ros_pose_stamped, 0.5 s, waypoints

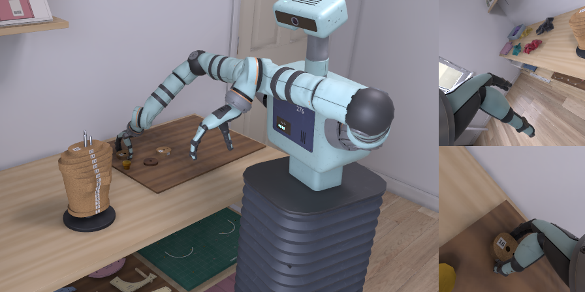R 356 -656 783, 0 0 -100, 26 -97 0, 62, tips 13 2 104, 17 76 105, 3 76 105. L 431 118 1156, 0 0 -100, -100 0 0, 81, tips 13 10 103, 18 -89 104, 3 -90 105. Base. Camera 984 1028 1668, -48 -77 -42, -86 51 6
right_pose: {position: {x: 0.3557, y: -0.6563, z: 0.7835}, orientation: {x: -0.991, y: -0.131, z: -0.002, w: 0.002}}
right_gripper: {position: 0.0615}
right_thumb: {thumb_x: 0.0127, thumb_y: 0.0017, thumb_z: 0.1042}
right_index: {index_x: 0.0174, index_y: 0.0756, index_z: 0.1050}
right_middle: {middle_x: 0.0034, middle_y: 0.0759, middle_z: 0.1050}
left_pose: {position: {x: 0.4311, y: 0.1179, z: 1.1557}, orientation: {x: -0.707, y: 0.707, z: 0.000, w: 0.001}}
left_gripper: {position: 0.0806}
left_thumb: {thumb_x: 0.0128, thumb_y: 0.0103, thumb_z: 0.1033}
left_index: {index_x: 0.0178, index_y: -0.0891, index_z: 0.1042}
left_middle: {middle_x: 0.0034, middle_y: -0.0896, middle_z: 0.1052}
base: {forward: 0.0000, left: 0.0000, turn_left: 0.000}

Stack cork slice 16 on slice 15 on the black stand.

right_pose: {position: {x: 0.3559, y: -0.6562, z: 0.7824}, orientation: {x: -0.992, y: -0.126, z: 0.001, w: -0.001}}
right_gripper: {position: 0.0465}
right_thumb: {thumb_x: 0.0127, thumb_y: 0.0101, thumb_z: 0.1043}
right_index: {index_x: 0.0174, index_y: 0.0676, index_z: 0.1050}
right_middle: {middle_x: 0.0034, middle_y: 0.0697, middle_z: 0.1050}
left_pose: {position: {x: 0.4310, y: 0.1180, z: 1.1557}, orientation: {x: -0.707, y: 0.707, z: 0.000, w: 0.000}}
base: {forward: -0.0004, left: -0.0001, turn_left: 0.000}
